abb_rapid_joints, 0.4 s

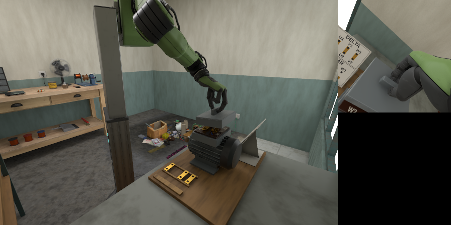R joints -44 61 129 -90 108, 244 -452 275, -5 -16 -99, 39 -91 13, 9, tips 15 33 124, 23 57 125, 7 57 125, -10 43 56. Torso joints 945. Base. Camera -195 -923 469, 40 86 -32, 90 -43 -1
MoveAbsJ [-44.4,61.0,128.9,-89.6,108.3], vmax, fine, tool0;
g_MoveTo 9.1;
Set_thumb [15.4,33.1,123.9];
Set_index [23.3,56.9,124.8];
Set_middle [6.6,57.4,125.0];
Set_ring [-9.8,42.8,55.9];
Set_torso [944.8];
Set_base [0.0,0.0,0.0];

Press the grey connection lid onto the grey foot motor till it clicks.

MoveAbsJ [-42.2,56.1,127.0,-88.4,103.8], vmax, fine, tool0;
g_MoveTo 0.0;
Set_thumb [17.3,49.1,118.3];
Set_index [21.9,48.4,121.8];
Set_middle [6.0,50.4,121.8];
Set_ring [-9.8,42.5,56.2];
Set_base [-0.1,0.0,0.0];
